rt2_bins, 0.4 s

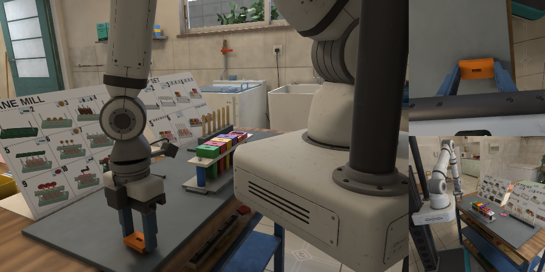R 203 379 853, 0 0 -100, -94 -34 0, 53. Base. Camera -287 516 1171, 83 -49 -26, -52 -86 -5

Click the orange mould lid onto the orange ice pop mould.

0 145 101 167 128 128 132 153 128 128 128
